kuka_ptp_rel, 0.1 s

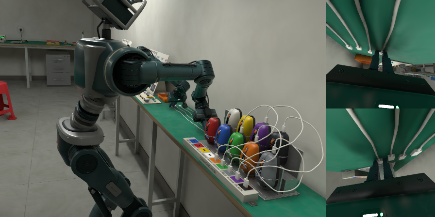R joints 92 5 -127 70 90 -99 -19, 485 -180 816, -9 -71 -70, 99 -13 0, 15. L joints 91 23 -123 74 68 -91 -40, 549 303 816, 10 70 -71, -99 13 -1, 11. Torso joints 348. Base. Camera -346 -1206 1307, 46 84 -28, 88 -46 7

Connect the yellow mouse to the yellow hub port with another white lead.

R: PTP_REL {A1 0.53, A2 0.25, A3 0.29, A4 0.77, A5 0.17, A6 -0.38, A7 0.28}
R: GRIP(0.0)
L: PTP_REL {A1 0.54, A2 0.26, A3 0.17, A4 0.79, A5 0.13, A6 -0.52, A7 0.14}
L: GRIP(0.0)
